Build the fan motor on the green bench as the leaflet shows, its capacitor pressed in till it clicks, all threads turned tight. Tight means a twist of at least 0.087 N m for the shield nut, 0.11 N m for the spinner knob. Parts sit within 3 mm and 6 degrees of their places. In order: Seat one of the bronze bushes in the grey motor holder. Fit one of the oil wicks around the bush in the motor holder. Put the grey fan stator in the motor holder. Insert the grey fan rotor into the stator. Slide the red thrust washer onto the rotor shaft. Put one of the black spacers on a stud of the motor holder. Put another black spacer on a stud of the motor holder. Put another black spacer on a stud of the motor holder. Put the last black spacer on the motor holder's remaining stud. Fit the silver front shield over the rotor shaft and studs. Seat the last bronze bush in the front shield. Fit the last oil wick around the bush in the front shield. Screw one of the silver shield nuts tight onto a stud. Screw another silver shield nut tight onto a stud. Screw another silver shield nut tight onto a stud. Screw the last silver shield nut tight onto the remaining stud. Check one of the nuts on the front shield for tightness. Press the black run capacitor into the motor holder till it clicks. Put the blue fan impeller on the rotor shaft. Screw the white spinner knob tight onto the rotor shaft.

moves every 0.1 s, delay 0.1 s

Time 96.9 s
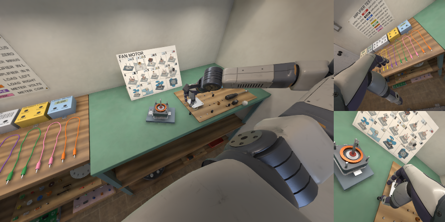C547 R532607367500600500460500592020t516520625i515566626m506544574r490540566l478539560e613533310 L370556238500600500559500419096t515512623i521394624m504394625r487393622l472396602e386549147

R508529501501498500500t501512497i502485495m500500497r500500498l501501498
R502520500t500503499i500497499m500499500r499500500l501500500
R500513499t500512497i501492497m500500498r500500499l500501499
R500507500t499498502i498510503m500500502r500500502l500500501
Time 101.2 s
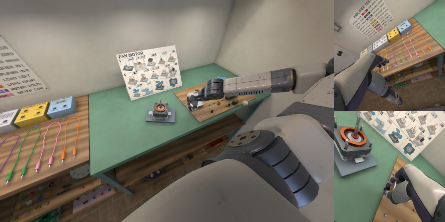C547 R534615367500600500453500588001t515534624i516556626m507544564r490542556l478541551e613533310 L370556238500600500559500419096t515512623i521394624m504394625r487393622l472396602e385549146

R451455491500485500500
R443464489499483500500
R440471489499482500500e470590547
R437478489499481500500e448596552
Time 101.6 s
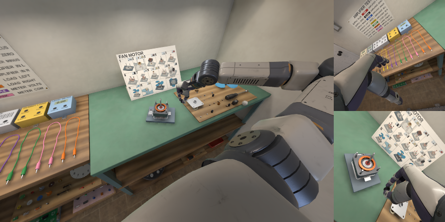C547 R517597364500600500438500578002t515534624i516556626m507545563r490543556l478542551e611543317 L370556238500600500559500419096t515512623i521394624m504394625r487393622l472396602e386549147

R434482488500480500500
R434495487500481500500
R439508488500482500500
R458521491500487500500
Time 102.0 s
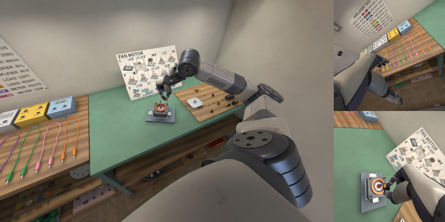C547 R493591359500600500420500560002t515534624i516556626m507545563r490543556l478542551e589574334 L370556238500600500559500419096t515512623i521394624m504394625r487393622l472396602e385549146

R478526495500492500500
R493526498
R498520500500499501500t503511497
R499512500
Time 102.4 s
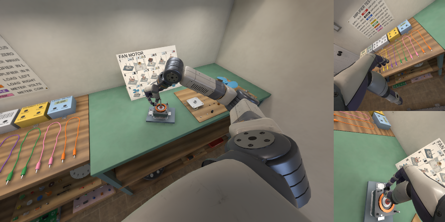C547 R482599357501600500413501550002t515534624i516556626m507545563r490543556l478542551e579582337 L370556238500600500559500419096t515512623i521394624m504394625r487393622l472396602e386549146

R500507500
hold
hold
R500500500
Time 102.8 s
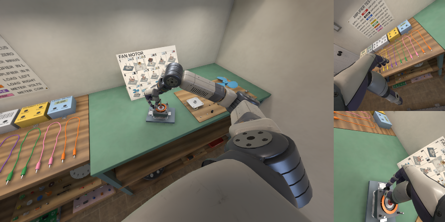C547 R482603357500600500413500549002t515534624i516556626m507545563r490543556l478542551e580583336 L370556238500600500559500419096t515512623i521394624m504394625r487393622l472396602e386549146

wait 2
R500502500502500502500
R500504500503500504500
R501505500
R501504501
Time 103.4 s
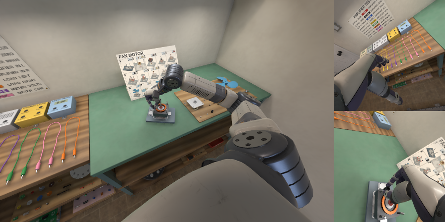C547 R482603357498600502413497549002t515534624i516556626m507545563r490543556l478542551e582583336 L370556238500600500559500419096t515512623i521394624m504394625r487393622l472396602e386549146

R500503501
R499503500
R500505500
R500507500
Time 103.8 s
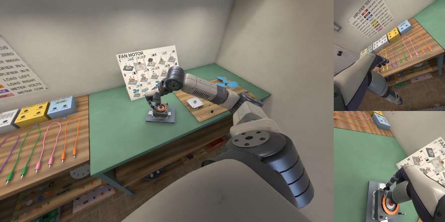C547 R482605358497600502413496549002t515534624i516556626m507545563r490543556l478542551e583583335 L370556238500600500559500419096t515512623i521394624m504394625r487393622l472396602e386549146

R501512500
R500515500
R500515500
R500511500
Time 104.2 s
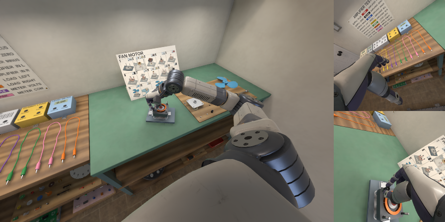C547 R482609357496600502413496549002t515534624i516556626m507545563r490543556l478542551e584584334 L370556238500600500559500419096t515512623i521394624m504394625r487393622l472396602e386549146

R500506500
R500503500
hold
hold
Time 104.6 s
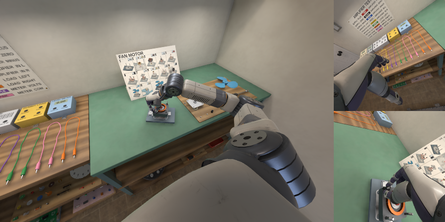C547 R482612358496600502413496549002t516534624i516556626m507545563r490543556l478542551e584585333 L370556238500600500559500419096t515512623i521394624m504394625r487393622l472396602e386549146

hold
Rt501505498i501494498
Rt500499500i500499500
Rt500498500i500502500
Rt500496500i499504500
Rt500496500i499505500
hold
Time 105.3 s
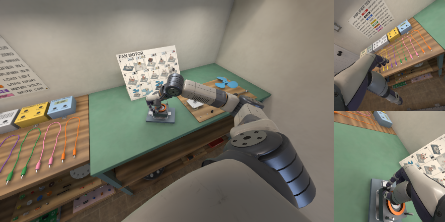C547 R482612358497600502413496549006t515531624i516559626m507545563r490543556l478542551e584585333 L370556238500600500559500419096t515512623i521394624m504394625r487393622l472396602e386549146

Rt500500501i499504500m500500502r500499502l500499501
Rt500501500m500499507r500498506l500498505
Rm500499505r500498504l500499504
Ri500501500m500499507r500499507l501499506
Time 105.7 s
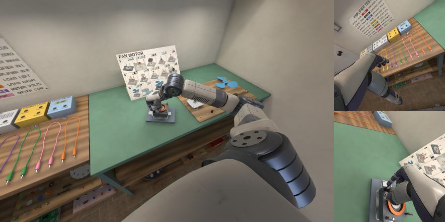C547 R482612358497600502413496549009t515530624i515564626m507544567r490542559l478540553e584585333 L370556238500600500559500419096t515512623i521394624m504394625r487393622l472396602e386549146

R500498500m499501504r500499505
R500495500r500499505l501499504
R500489500m500500502r500500502l500500502
R500482500m500500502r500500501
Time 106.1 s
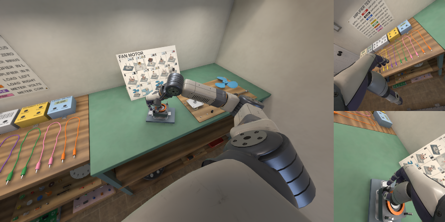C547 R482611358497600502413496549009t515530624i515564626m506545571r490540565l479539559e584585333 L370556238500600500559500419096t515512623i521394624m504394625r487393622l472396602e386549146

R500477500
R500476500m500500502
R499480500
R499486500m500499501
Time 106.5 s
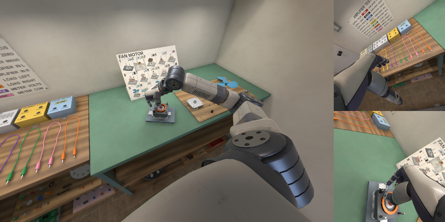C547 R482603358496600502413496549009t515530624i515564626m506544574r490540566l478539559e583583335 L370556238500600500559500419096t515512623i521394624m504394625r487393622l472396602e386549146

R500493500
hold
hold
hold
R500496500t500498500i500501499
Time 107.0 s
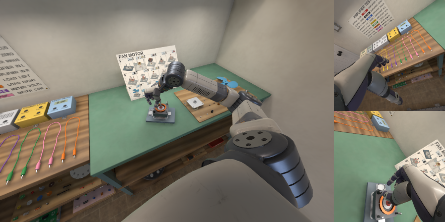C547 R482600357496600502413496549009t515530624i515564626m506543574r490540566l478539559e582582336 L370556238500600500559500419096t515512623i521394624m504394625r487393622l472396602e386549146

R501491500
R506484501i500501500
R513480502
R528480504
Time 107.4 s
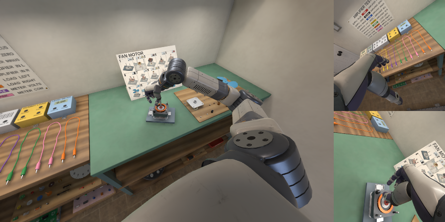C547 R483596358497600502413496549011t515528624i515565625m506543574r490540566l478539559e582581336 L370556238500600500559500419096t515512623i521394624m504394625r487393622l472396602e386549146

R543483506500501500500
R554492508
R557498508499502499500
R556502508e554414456
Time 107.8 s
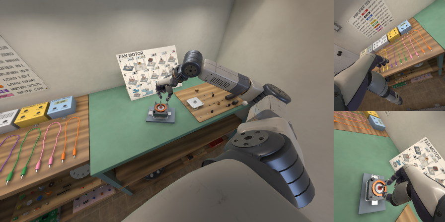C547 R499591360497600502414496550011t515528624i515565626m506543574r490540566l478539559e596570330 L370556238500600500559500419096t515512623i521394624m504394625r487393622l472396602e386549146

R555504508e542406450
R556506509500502500500
R562509510500502500500
R567511510499502499500
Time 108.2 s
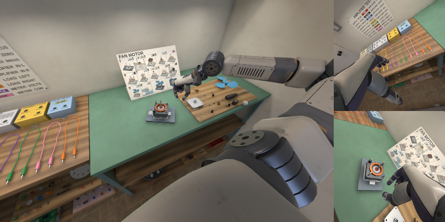C547 R520593363498600502415497552011t515528624i515565626m506543574r490540566l478539559e613538313 L370556238500600500559500419096t515512623i521394624m504394625r487393622l472396602e386549146

R570514511499502499500
R569517510499502499500
R568521510500502499500
R566524510500502499500
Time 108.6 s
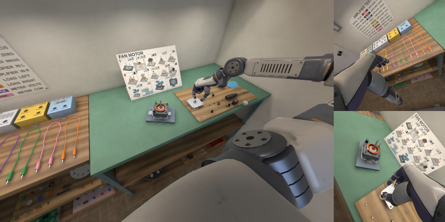C547 R546598367499600501416499554011t515528624i515565626m506543574r490540566l478539559e617526297 L370556238500600500559500419096t515512623i521394624m504394625r487393622l472396602e386549146

R560530509
R550535507499501499500
R535535505
R520531503
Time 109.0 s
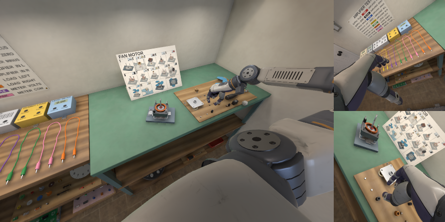C547 R567610370499600500417499556011t515528624i515565626m506543574r490540566l478539559e621530290 L370556238500600500559500419096t515512623i521394624m504394625r487393622l472396602e385549146

R508523501
R503517500
R501510500
R500506500
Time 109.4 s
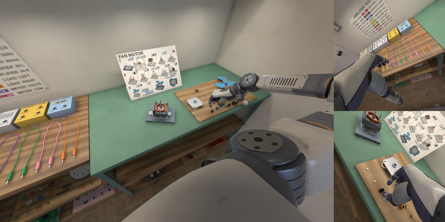C547 R571618370500600500417500556011t515528624i515565626m506543574r490540566l478539559e621533292 L370556238500600500559500419096t515512623i521394624m504394625r487393622l472396602e386549146

hold
hold
hold
R500504499
R500508499
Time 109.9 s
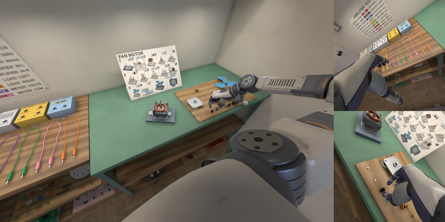C547 R571619370500600500417500556011t515528624i515565626m506543574r490540566l478539559e621534292 L370556238500600500559500419096t515512623i521394624m504394625r487393622l472396602e386549146

R499512499
R500512500
R500511500
R500508500
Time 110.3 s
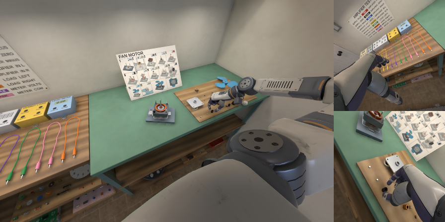C547 R571623370500600500417500556011t515528624i515565626m506543574r490540566l478539559e621535293 L370556238500600500559500419096t515512623i521394624m504394625r487393622l472396602e385549146

R500506500
R500504500
hold
hold
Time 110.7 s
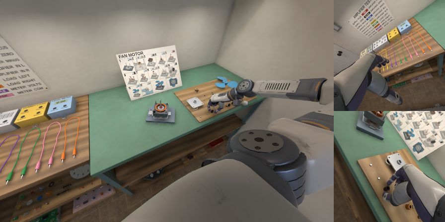C547 R571626370500600500417500556011t515528624i515565626m506543574r490540566l478539559e621536294 L370556238500600500559500419096t515512623i521394624m504394625r487393622l472396602e385549146

hold
Rt500505500i500494500
hold
Ri500494500
Rt500504500i501494500
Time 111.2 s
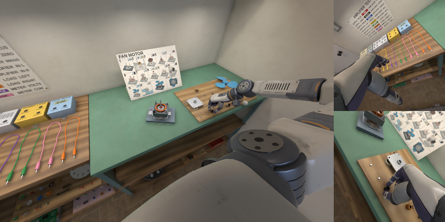C547 R571626370500600500417500556005t515532624i515560626m506543574r490540566l478539559e621536294 L370556238500600500559500419096t515512623i521394624m504394625r487393622l472396602e386549146

Rt500503500i501494500
Rt500504500i501497500
Rt500503499i501495498
Rt500507497i501491496m500500497r500500498l501500498
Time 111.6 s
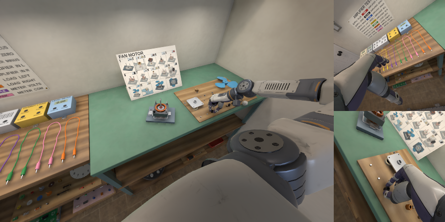C547 R571626370500600500417500556002t515533625i516558627m506543574r490540566l478539559e621536294 L370556238500600500559500419096t515512623i521394624m504394625r487393622l472396602e386549146

Rt501511496i502487495r500500497
Ri502489496m500500497l501501497
Rt502512497m500500497r500500497
Rm500500497r500500497l501500498
